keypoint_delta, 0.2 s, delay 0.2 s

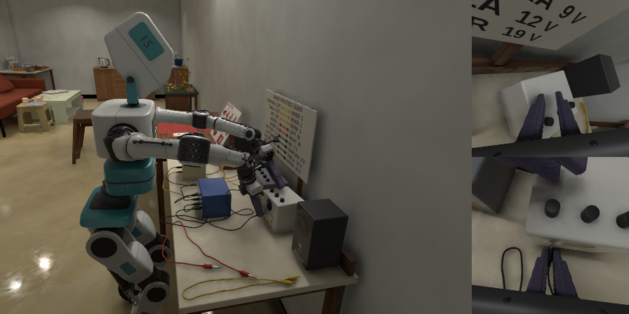R 124 649 1044, 33 94 13, 37 0 -93, 11. L 209 540 1087, 46 63 -62, 8 -73 -68, 21. Base. Camera 696, 1 36 93, 100 -4 0

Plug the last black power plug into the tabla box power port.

R517494509477510476468510495 L501509499499501498497507505 B500500500
